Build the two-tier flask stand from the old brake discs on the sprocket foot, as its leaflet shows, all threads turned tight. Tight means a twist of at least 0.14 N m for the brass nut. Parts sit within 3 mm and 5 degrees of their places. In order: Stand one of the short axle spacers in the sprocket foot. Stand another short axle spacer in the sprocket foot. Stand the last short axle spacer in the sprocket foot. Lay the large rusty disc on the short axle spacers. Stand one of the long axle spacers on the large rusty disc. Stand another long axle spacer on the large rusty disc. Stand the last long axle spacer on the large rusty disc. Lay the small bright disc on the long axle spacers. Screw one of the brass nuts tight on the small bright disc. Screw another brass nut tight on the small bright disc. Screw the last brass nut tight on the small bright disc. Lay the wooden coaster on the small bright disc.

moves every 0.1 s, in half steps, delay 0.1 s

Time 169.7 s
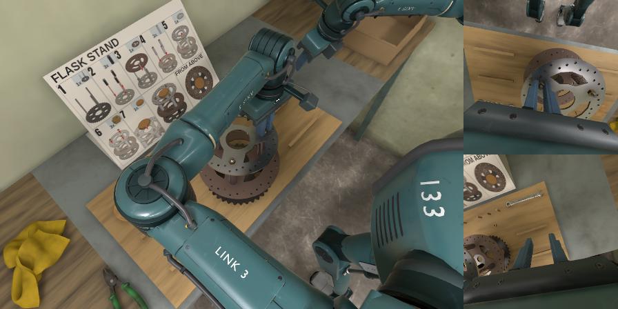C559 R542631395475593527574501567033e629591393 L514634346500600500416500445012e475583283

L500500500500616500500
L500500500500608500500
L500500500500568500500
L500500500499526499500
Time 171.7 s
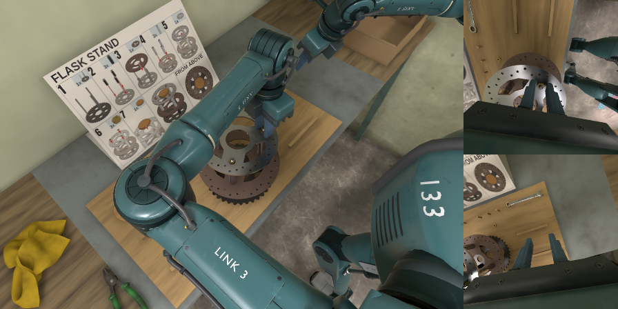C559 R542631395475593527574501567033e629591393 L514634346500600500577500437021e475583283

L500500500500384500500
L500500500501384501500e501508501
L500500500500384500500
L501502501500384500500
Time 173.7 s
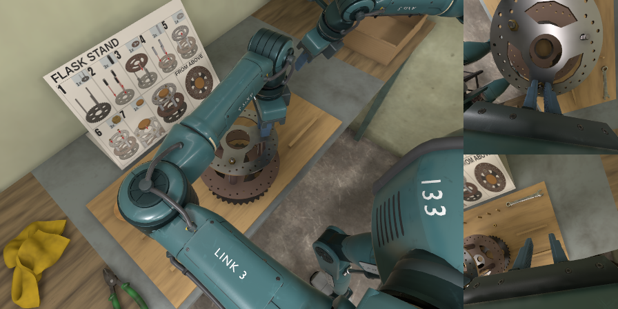C559 R542631395475593527574501567033e629590393 L514635346500600500497500600012e475586283

L500500500501616499500
L500500500501616499500
L501500499500616500500
L501500499500616500500
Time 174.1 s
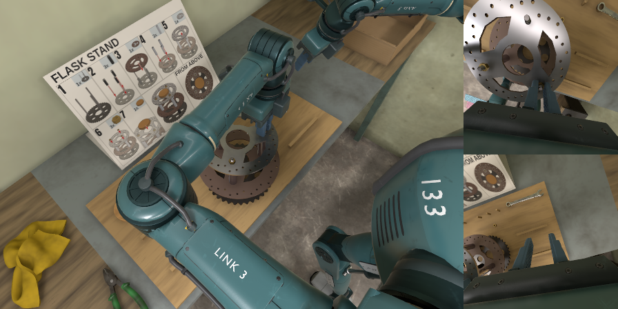C559 R542631395475593527574501567033e629590393 L514635346500600500572500569012e475585283

L501500499500616500500
L500500500499616499500
L500500500499616499500
L500500500500614497500
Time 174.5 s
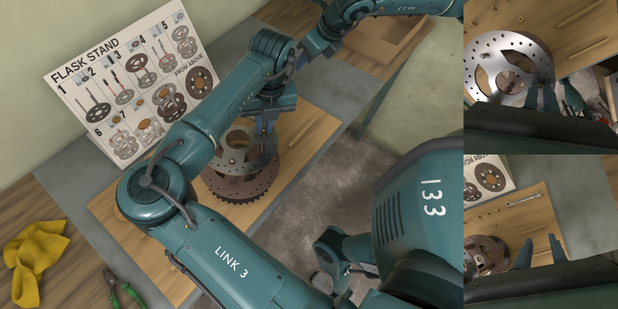C559 R542631395475593527574501567033e629590393 L514635346500600500600500493012e475584283

L500500500500614497500
L500500500500616497500
L500500500501616499500
L499500499500616497500
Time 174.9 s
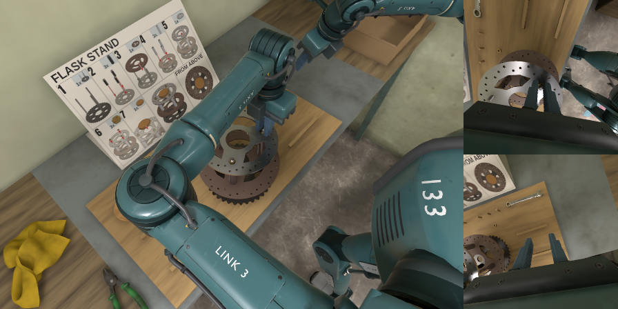C559 R542631395475593527574501567033e629590393 L514635346500600500562500422012e475584283

L499500499499616499500
L499500499500616500500
L500500500500614500500
L500500500500614500500
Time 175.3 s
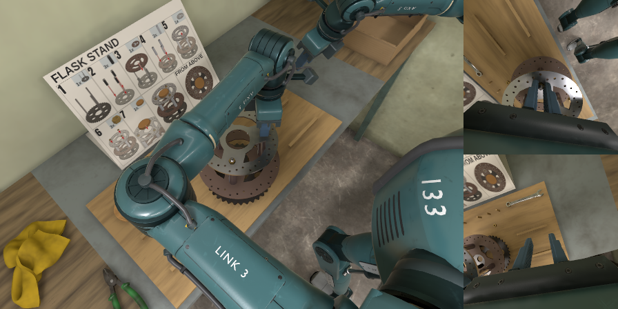C559 R542631395475593527574501567033e629590393 L514635346500600500484500401012e475583283

L500500500499616499500
L500500500499616499500
L500500500499616499500
L500500500500616500500
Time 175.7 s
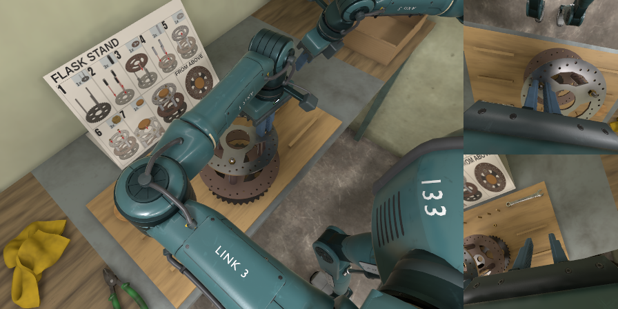C559 R542631395475593527574501567033e629590393 L514635346500600500416500446012e475583283

L500500500501616499500
L500500500500608497500
L500500500499568499500
L500500500500526500500
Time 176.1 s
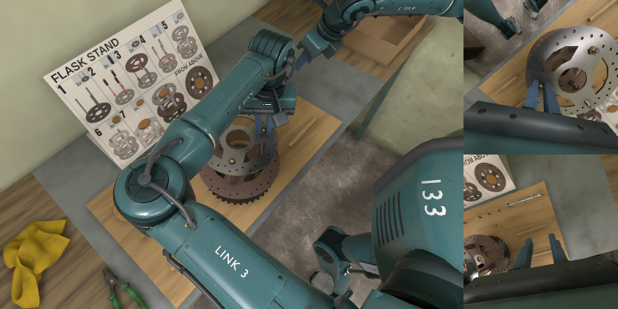C559 R542631395475593527574501567033e629590393 L514635346500600500401500513012e475583283

hold
hold
L500500500500454500510
L500500500500408500509
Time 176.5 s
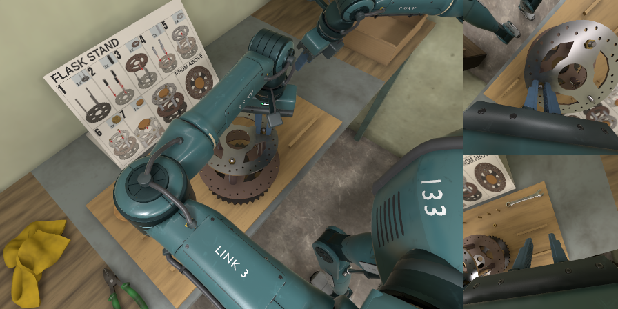C559 R542631395475593527574501567033e629590393 L514635346500600500400500504013e475583283

L500500500500386500500
L500500500500386500500
L500500500499384501500
L500500500499384501500
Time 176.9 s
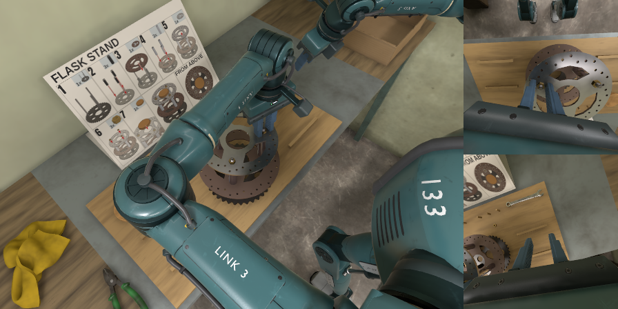C559 R542631395475593527574501567033e629590393 L514635346500600500429500429021e475583283

L500500500500384503500
L500500500501386501500
L500500500500386500500
L500500500500384500500
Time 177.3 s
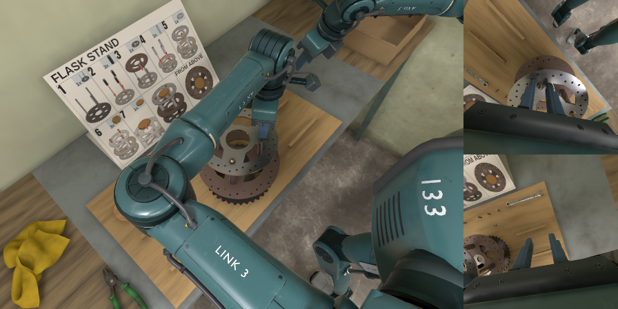C559 R542631395475593527574501567033e629590393 L514635346500600500504500400021e475583283

L500500500500384500500
L500500500501384501500
L500500500500384500500
L500500500499384501500e503506503
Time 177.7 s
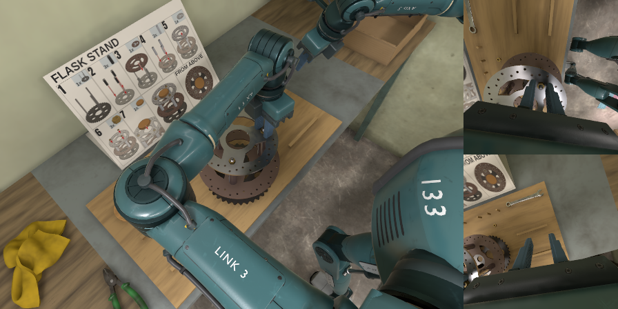C559 R542631395475593527574501567033e629590393 L514635346500600500577500436021e475583283

L500500500499384501500
L500498500501386501500
L500498500501386501500
L500500500500384500500
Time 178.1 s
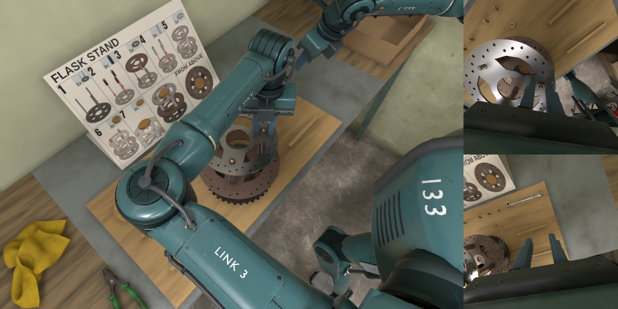C559 R542631395475593527574501567033e629590393 L514635346500600500599500514021e475584283

L500502500500384500500
L500500500499384501500
L500500500499384501500
L500500500500384500500
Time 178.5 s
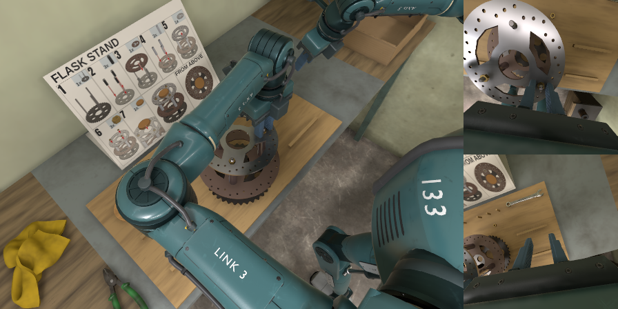C559 R542631395475593527574501567033e629590393 L514635346500600500556500583021e475585283

L500500500500386500500
L500500500499386501500
L500500500499384501500
L500500500500392500500
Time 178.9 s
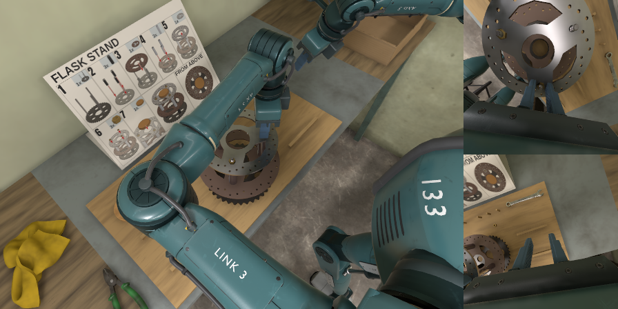C559 R542631395475593527574501567033e629590393 L514635346500600500476500597021e475586283

L500500500500430500500
hold
hold
hold
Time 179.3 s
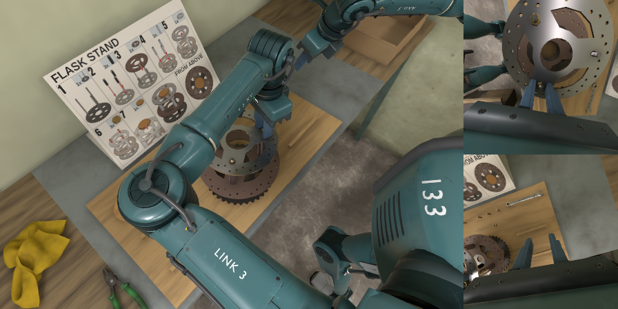C559 R542631395475593527574501567033e629590393 L514635346500600500448500585021e475586283

L500500500500546500479
L500500500500592500500
L501500499501614499500
L501500499501616499500
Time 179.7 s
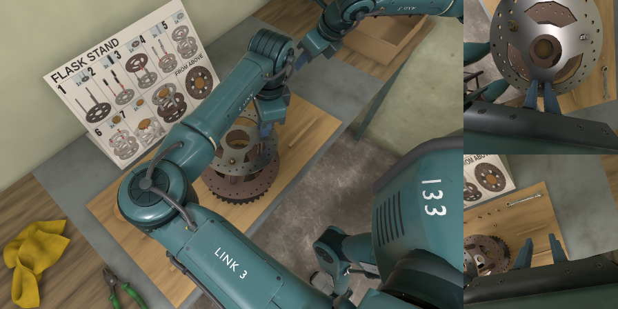C559 R542631395475593527574501567033e629590393 L514635346500600500497500600012e475585283

L501500499500616500500
L501500499500616500500
L501500499500616500500
L501500499499616499500
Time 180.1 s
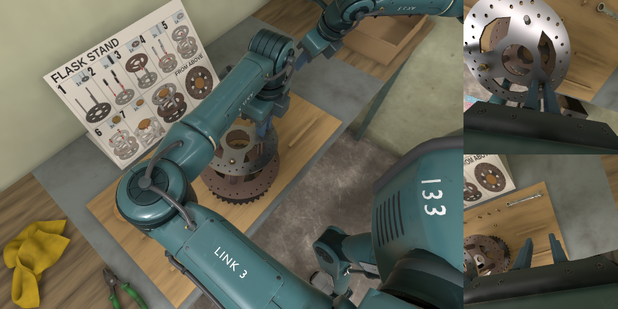C559 R542631395475593527574501567033e629590393 L514635346500600500572500569012e475585283

L501500499499616499500
L501500499499616499500
L501500499499614499500
L501500499500614497500
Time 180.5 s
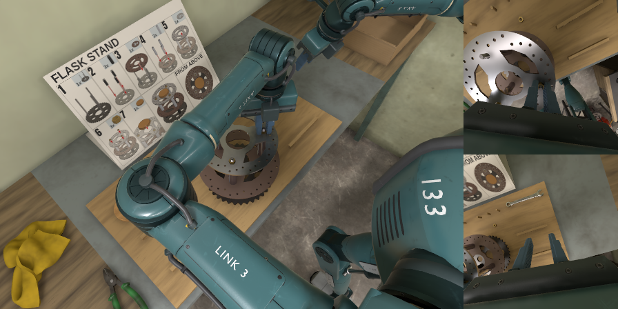C559 R542631395475593527574501567033e629590393 L514635346499600500600501493012e475584283

L500500497500616497500
L500500497500616497500
L499500499499616499500
L499500499499616499500
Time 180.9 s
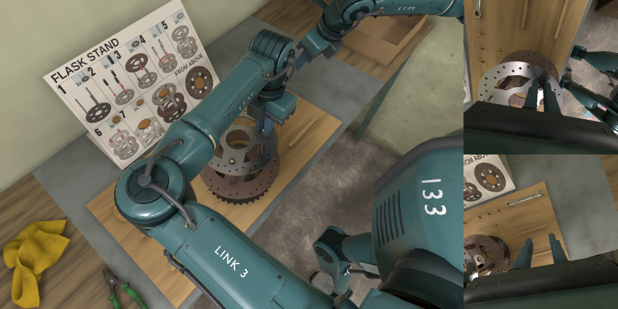C559 R542631395475593527574501567033e629590393 L514635346500600500562501421012e475583283

L499500499499614499500
L499500499499614499500
L499500499499616499500
L499500499500616500500
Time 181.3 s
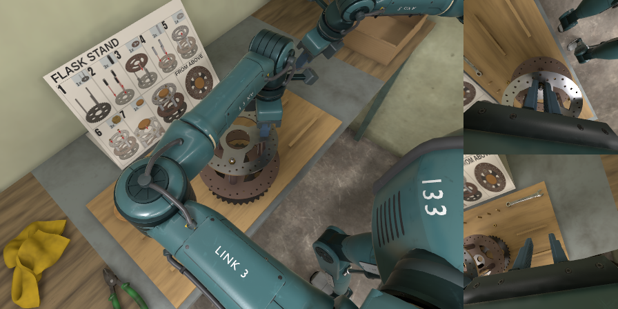C559 R542631395475593527574501567033e629590393 L514635346500600500483500401012e475583283

L499500499500614500500
L499500499499614499500
L500500500499616499500
L500500500500616500500
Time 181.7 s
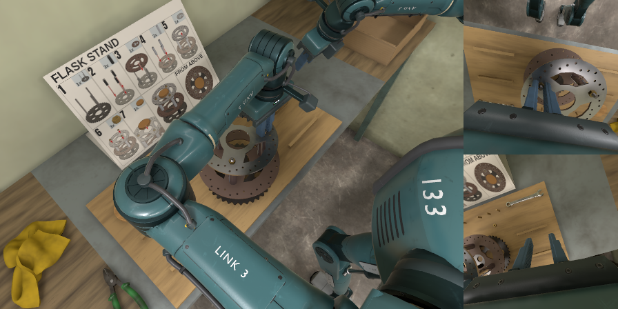C559 R542631395475593527574501567033e629590393 L514635346500600500416500446012e475583283

L500500500500616500500
L500500500500608500500
L500500500500570500500
hold
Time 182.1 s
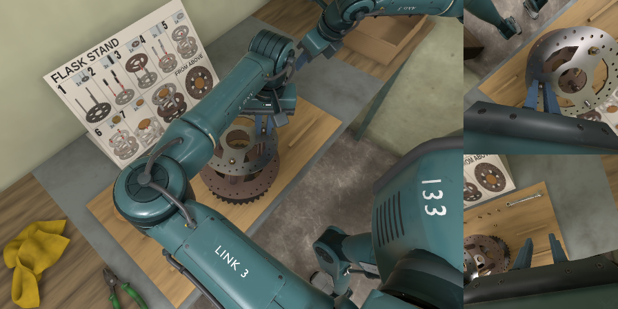C559 R542631395475593527574501567033e629590393 L514635346500600500401500513012e475583283

hold
hold
L500500500500454500510
L500500500500408500509
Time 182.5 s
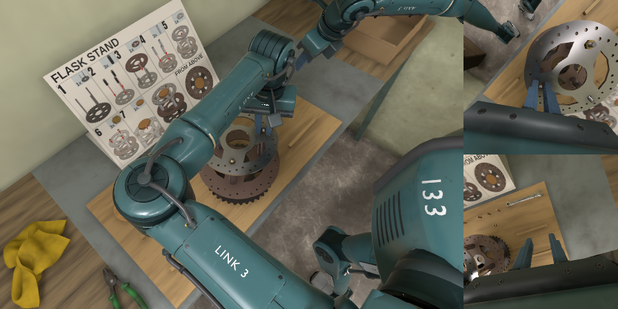C559 R542631395475593527574501567033e629590393 L514635346500600500400500504014e475583283

L500500500500386500500
L500500500500386500500
L500500500500386500500
L500500500500386500500
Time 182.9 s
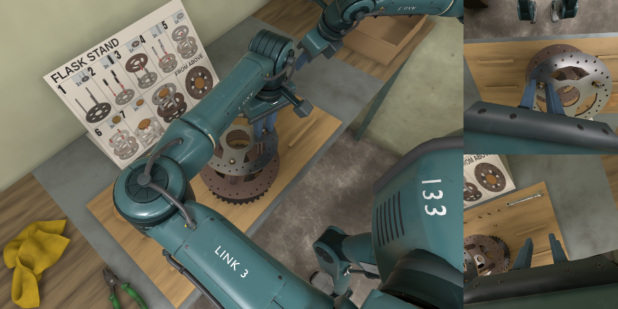C559 R542631395475593527574501567033e629590393 L514635346500600500429500430021e475583283

L500500500499384501500
L500500500499384501500
L500500500500386500500
L500500500501386501500
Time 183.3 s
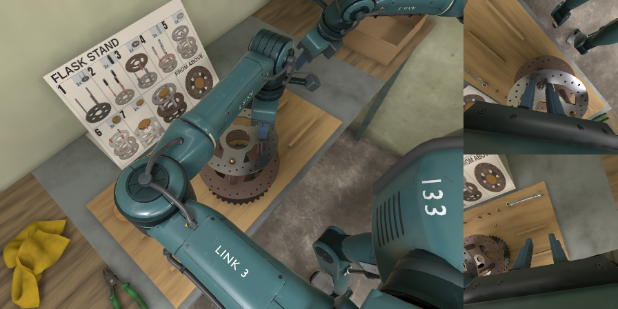C559 R542631395475593527574501567033e629590393 L514635346500600500504500400021e475583283

L500500500500384500500
L500500500500384500500
L500500500500386500500
L500500500499386501500e503508503
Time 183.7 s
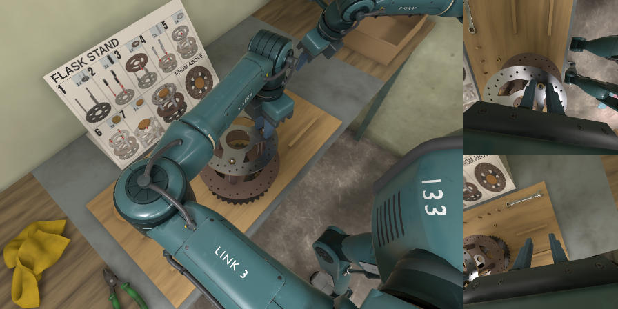C559 R542631395475593527574501567033e629590393 L514635346500600500576500436021e475583283

L500500500499386501500
L500500500500392500500
L500500500501430501500
hold
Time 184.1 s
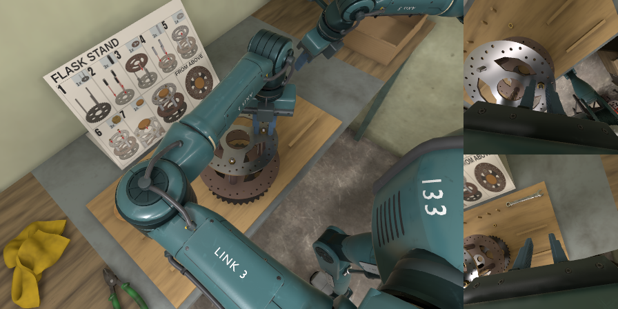C559 R542631395475593527574501567033e629590393 L514635346500600500600500501021e475585282

hold
hold
L500500500499534499479
L500500500499566499500
